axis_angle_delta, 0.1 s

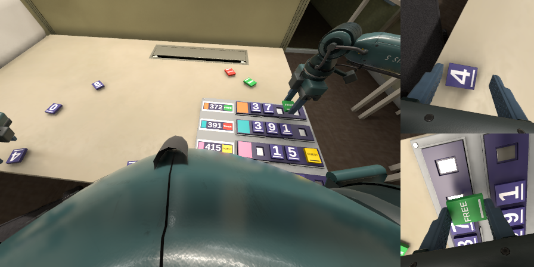R 406 -379 75, 0 0 -100, -97 23 0, 48. L 378 563 52, 1 46 -89, 100 -1 1, 68. Base. Head -8 58. Camera 98 -10 449, 53 -8 -85, -14 -99 0

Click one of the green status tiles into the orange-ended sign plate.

right position: 0.6 -4.4 -0.6; rotation: -0.44 0.06 -0.89 1.1; gripper: 3.8
left position: 0.0 0.0 0.0
base: 0.0 0.0 0.0
